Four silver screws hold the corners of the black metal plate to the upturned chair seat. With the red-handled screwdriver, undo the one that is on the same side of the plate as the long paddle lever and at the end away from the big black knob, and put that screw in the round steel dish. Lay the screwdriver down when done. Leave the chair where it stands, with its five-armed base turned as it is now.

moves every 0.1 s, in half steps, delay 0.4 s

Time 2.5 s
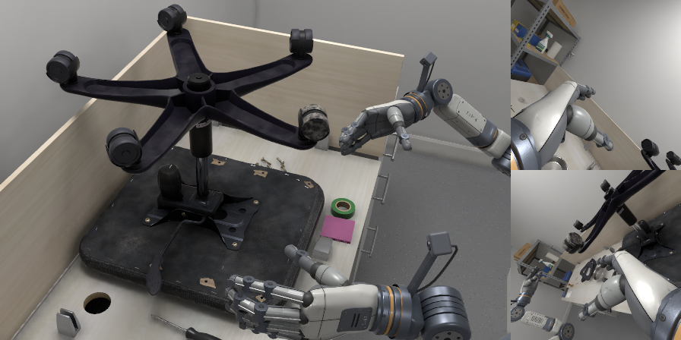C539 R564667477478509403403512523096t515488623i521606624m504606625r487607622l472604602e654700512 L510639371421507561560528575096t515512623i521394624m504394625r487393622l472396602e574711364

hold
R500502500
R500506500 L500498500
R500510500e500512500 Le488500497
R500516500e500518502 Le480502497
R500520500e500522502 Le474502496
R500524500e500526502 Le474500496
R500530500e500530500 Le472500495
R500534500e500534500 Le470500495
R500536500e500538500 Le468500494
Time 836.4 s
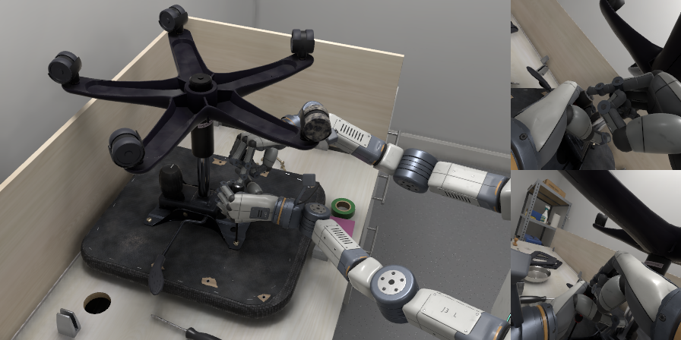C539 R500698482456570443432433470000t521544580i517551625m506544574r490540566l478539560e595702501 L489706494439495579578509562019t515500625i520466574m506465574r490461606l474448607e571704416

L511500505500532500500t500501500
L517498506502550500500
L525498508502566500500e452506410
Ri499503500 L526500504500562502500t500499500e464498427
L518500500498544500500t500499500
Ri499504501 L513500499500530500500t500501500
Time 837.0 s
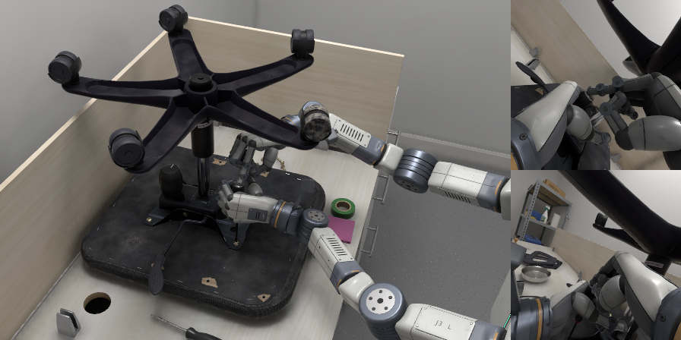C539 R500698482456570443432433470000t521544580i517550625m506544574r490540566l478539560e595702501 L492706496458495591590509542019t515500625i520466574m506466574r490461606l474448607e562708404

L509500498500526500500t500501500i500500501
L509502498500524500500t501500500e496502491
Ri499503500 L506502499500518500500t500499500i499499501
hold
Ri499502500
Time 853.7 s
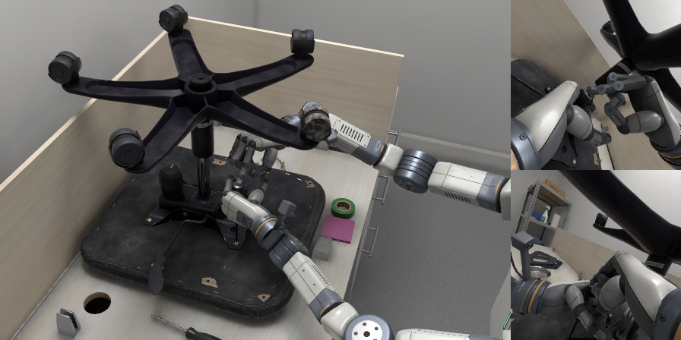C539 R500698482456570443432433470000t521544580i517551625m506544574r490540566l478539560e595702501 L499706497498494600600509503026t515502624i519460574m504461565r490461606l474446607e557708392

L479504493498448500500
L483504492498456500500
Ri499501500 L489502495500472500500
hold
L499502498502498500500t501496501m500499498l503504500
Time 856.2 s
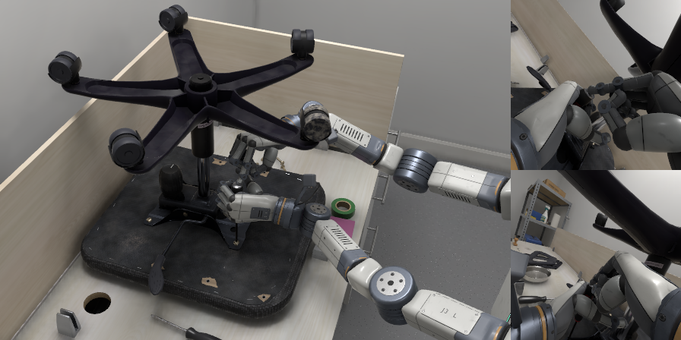C539 R500698482456570443432433470000t521544580i517550625m506544574r490540566l478539560e595702501 L489706494439495579578509561021t515500624i519462575m506465574r490461606l474447607e570704416

L529498507500566502500t500501500i498502501e461498423
L522502501500550500500t500501500i497499503l500500501
L515502499500534500500t501500500i498496504
Ri499505501 L512502501500526500500t500499500i498495502
L510500500500526500500i499495501e495500488
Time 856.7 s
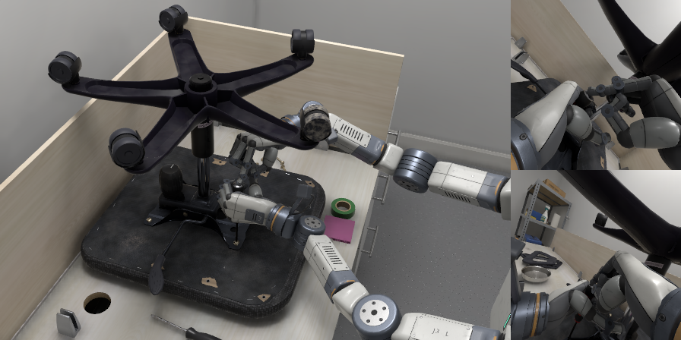C539 R500698482456570443432433470000t521544580i517550625m506544574r490540566l478539560e595702501 L494706496467494594594509533018t515500624i522469572m506465574r490461606l474447606e560708400

L506502499498518500500i500496500
L502502500498508500500i502498498
Li502501497
Li502505496
Li502505498m500500498
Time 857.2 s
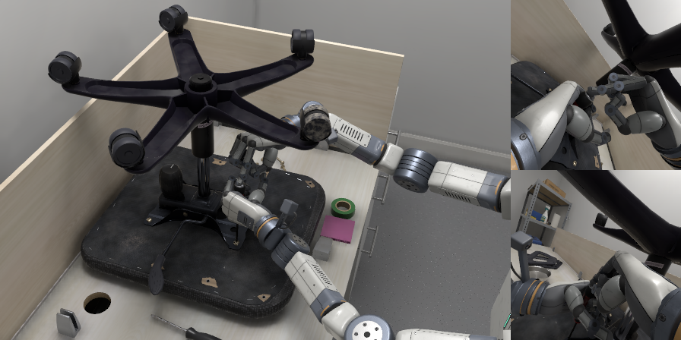C539 R500698482456570443432433470000t521544580i517550625m506544574r490540566l478539560e595702501 L500706497502494600600510499020t515500624i518464576m506465574r490461606l474447607e557708392

R500502500i499504500 Li501501493m500500494
Li500499493
Lt500501500m500499495
Ri499503500 Lm500498496
Lm500498496
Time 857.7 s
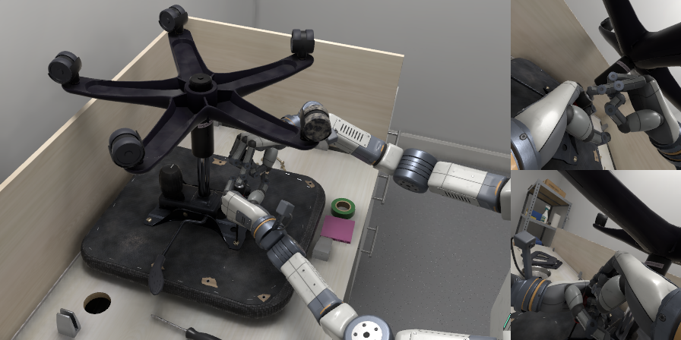C539 R500698482456570443432433470000t521544580i517551625m506544574r490540566l478539560e595702501 L500706497505495600599509495019t515500624i521467572m506465573r490461606l474447607e556708391

hold
Lt500499500m500498496
hold
Lt500501500m499498497
Ri499502500
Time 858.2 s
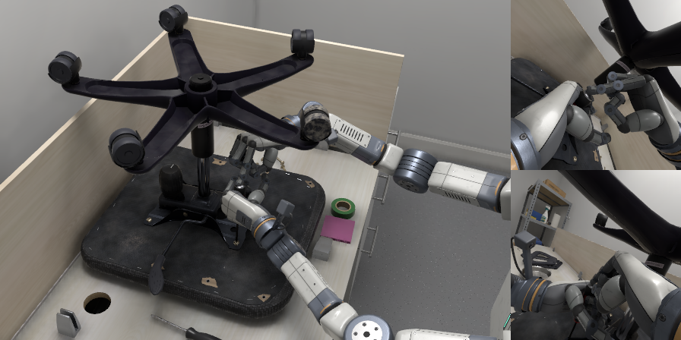C539 R500698482456570443432433470000t521544580i517551625m506544574r490540566l478539560e595702501 L500706497505495600599509495020t515500624i521466567m506464568r490461606l474447607e556708391

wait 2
L496500499502490500500
Ri500501500 L492500498502478500500
L490502500500474500500
L485502501500466500500
L478502499500446500500
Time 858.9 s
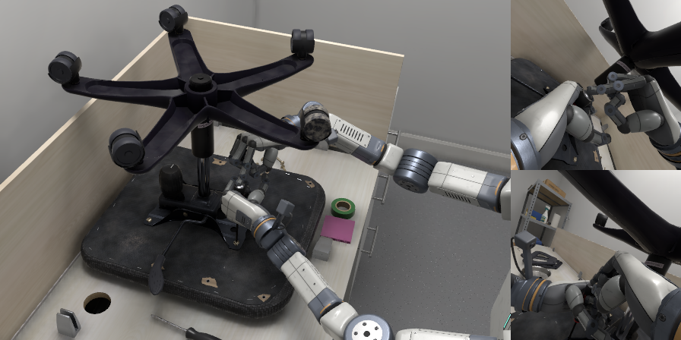C539 R500698482456570443432433470000t521544580i517551625m506544574r490540566l478539560e595702501 L500706497505495600599509495022t514502624i521466567m505464567r490461606l474447607e556708392

L472502495500434500500t500498500m501497499
Ri499502500 L477502494500440500500m502496499
R498504500 L481504493500452500500t500501500m502496500
L487502493500464500500t500501500
L495502497502480500500t501500500m500497498
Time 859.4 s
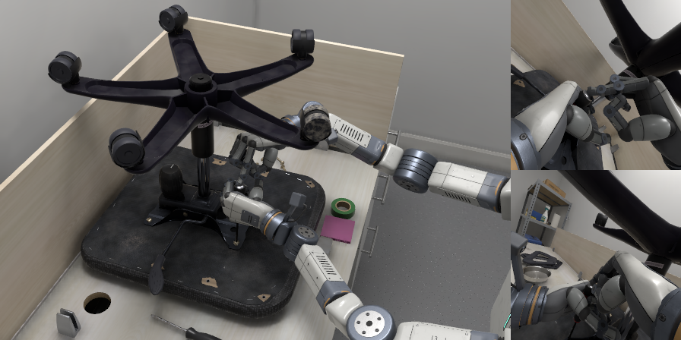C539 R500698482456570443432433470000t521544580i517550625m506544574r490540566l478539560e595702501 L495706497474495596596509526022t515502624i521466566m505464566r490461606l474447607e559707397

Lm499498496
hold
Ri499504500
Lt499501500i500502503m500501505
Lt499500500m501500507
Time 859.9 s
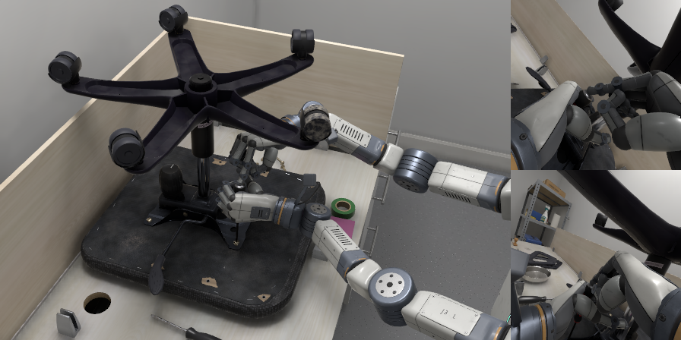C539 R500698482456570443432433470000t521544580i517549625m506544574r490540566l478539560e595702501 L489706494439495579578510562022t515501624i521465566m507461568r490461606l474447607e570704416

Ri499504501 Li500501504m501499507
Ri499505501 Lt500499500i500501504m501500505
R500502498 Li500501504m500502501
Ri499505501 Li499500504m499503499
R499504498 Li499499502
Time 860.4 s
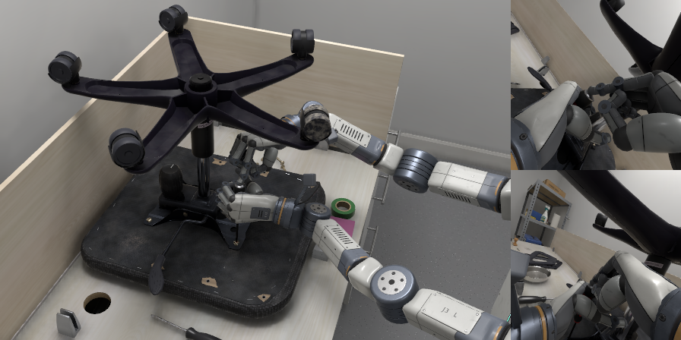C539 R500698482456570443432433470000t521544580i517550625m506544574r490540566l478539560e595702501 L489706494438495578578509562020t515500624i521467569m507462574r490461606l474447607e570704416

hold
Li500499500
Li500499500
hold
hold
L505498503500516500500
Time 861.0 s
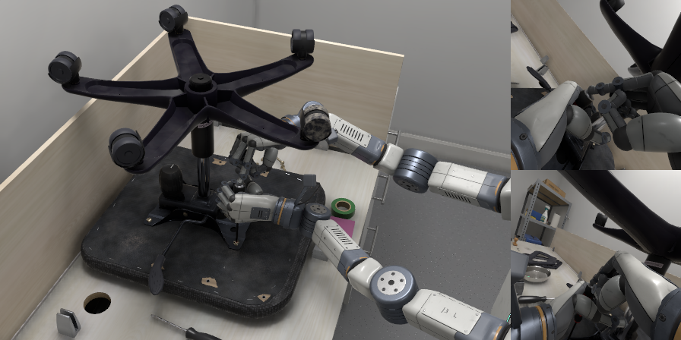C539 R500698482456570443432433470000t521544580i517550625m506544574r490540566l478539560e595702501 L489706494439494579578509562018t515499624i520467574m506464574r490461606l474447607e570705416

L511498507500534500500
L515498506500548500500
Ri499502500 L525498508500564500500
R500502500 L526500504500564500500e463498423
L519502498500546500500
L513500499500532500500
L510500500500526500500
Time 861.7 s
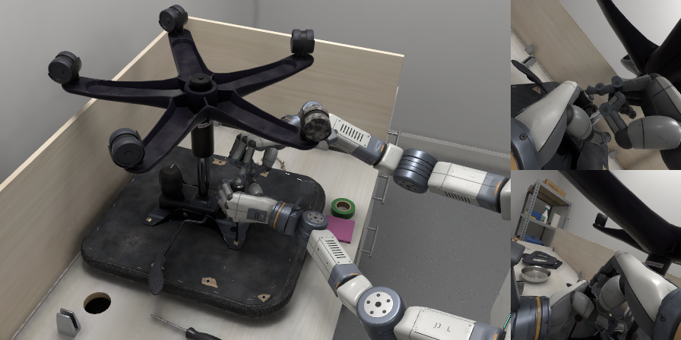C539 R500698482456570443432433470000t521544580i517552626m506544574r490540566l478539560e595702501 L492706496457494590590509543019t515499624i520466574m506464574r490461606l474447607e562708404

L509502498500524500500e497500489
Ri499502500 L506502499498518500500e498498493
hold
hold
L500502500
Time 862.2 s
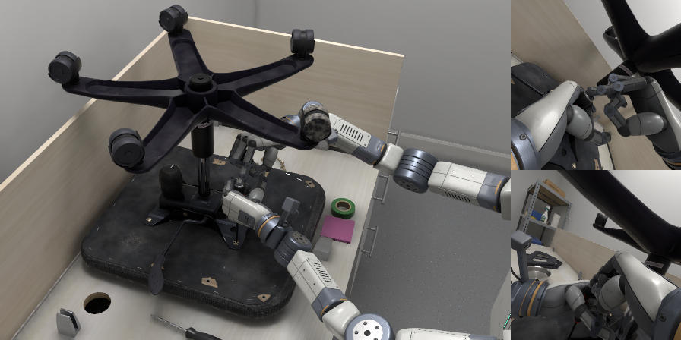C539 R500698482456570443432433470000t521544580i517551625m506544574r490540566l478539560e595702501 L499706497500494600600509501019t515499624i520466574m506464574r490461606l474447607e557708392

hold
L500500500i500498497m500499496
Lm499500494
Li500498497m499500494
Li500498497m499499495
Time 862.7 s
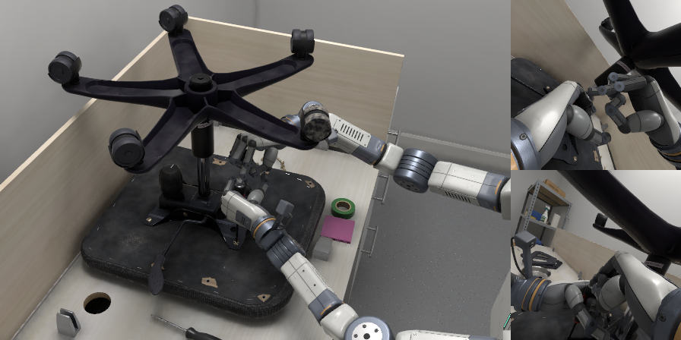C539 R500698482456570443432433470000t521544580i517550625m506544574r490540566l478539560e595702501 L500706497505495600599509495019t515500624i520466574m506464574r490461606l474447607e557709391

Li500498497m500499495
Li500498497m500498495
Li500498497m501498496
Li500498497m501497498
Lm501496500
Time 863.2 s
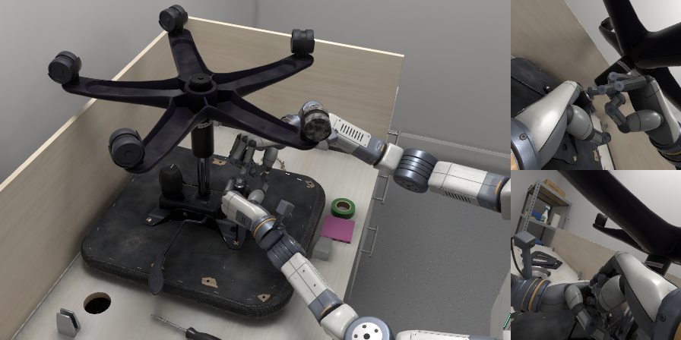C539 R500698482456570443432433470000t521544580i517550625m506544574r490540566l478539560e595702501 L500706497505495600599509495021t515500624i520464570m505464568r490461606l474447607e557708391

Li501498498m501495501
Ri500501500 Lt500502500i501498498l501500499
Lt500501500m499495501l501501499
Li501498497m498496500l501501498
Lt500499500m497497498l501501499
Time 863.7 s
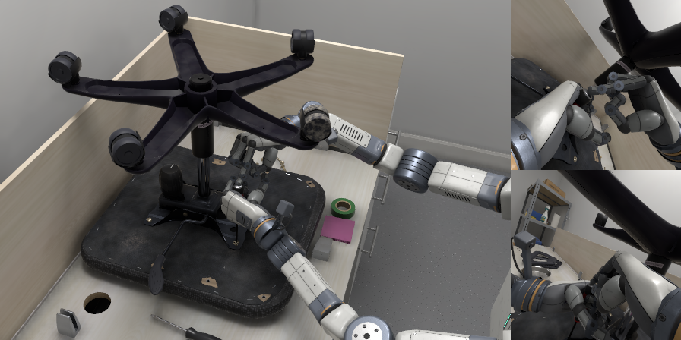C539 R500698482456570443432433470000t521544580i517551625m506544574r490540566l478539560e595702501 L500706497505495600599509495023t515500624i520461566m506462565r490461606l474447607e557708392

hold
L498498500501492502500
L494498501501482502500
L490500500500476500500
Ri499501500 L487500501500474500500
